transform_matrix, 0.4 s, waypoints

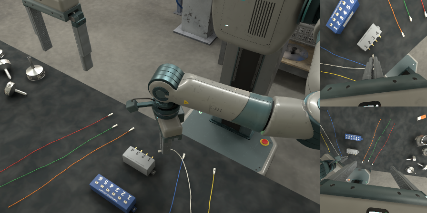R 672 -264 1147, 0 0 -100, 0 -100 0, 128. L 605 -20 866, 0 0 -100, -65 -76 0, 5. Camera 1011 233 1566, -56 -38 -74, -55 83 0
right matrix: 1.000 0.000 -0.002 0.672 0.000 -1.000 0.001 -0.264 -0.002 -0.001 -1.000 1.147; gripper: 0.128
left matrix: 0.757 -0.654 0.003 0.605 -0.654 -0.757 0.001 -0.020 0.002 -0.003 -1.000 0.866; gripper: 0.005

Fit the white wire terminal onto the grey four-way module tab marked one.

right matrix: 1.000 0.000 -0.001 0.673 0.000 -1.000 0.000 -0.264 -0.001 0.000 -1.000 1.147
left matrix: 0.981 -0.193 0.005 0.602 -0.193 -0.981 0.000 -0.039 0.005 -0.001 -1.000 0.859; gripper: 0.000
